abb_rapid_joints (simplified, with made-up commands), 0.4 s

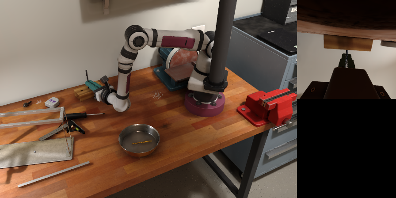R joints -35 71 101 -145 98 -37, 506 84 64, 86 -50 -9, 50 87 0, 6. Camera -95 1032 791, 26 -76 -60, -95 -32 -1
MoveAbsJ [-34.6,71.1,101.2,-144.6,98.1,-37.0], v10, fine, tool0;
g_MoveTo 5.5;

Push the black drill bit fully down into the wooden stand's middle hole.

MoveAbsJ [-34.6,73.0,99.9,-144.7,98.2,-36.7], v30, fine, tool0;
g_MoveTo 0.0;
